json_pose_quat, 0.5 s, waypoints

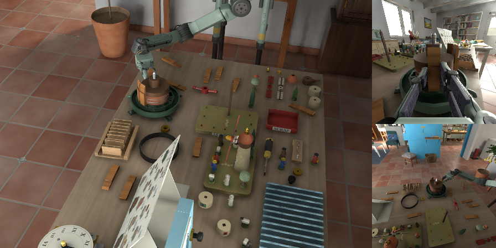R 853 -336 106, 86 51 -8, 51 -86 -1, 27. Base. Camera 2412 197 1251, -73 -16 -66, -24 97 2
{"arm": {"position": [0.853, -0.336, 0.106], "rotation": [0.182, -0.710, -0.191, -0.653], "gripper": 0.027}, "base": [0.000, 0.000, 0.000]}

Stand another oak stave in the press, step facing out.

{"arm": {"position": [0.853, -0.336, 0.104], "gripper": 0.042}}
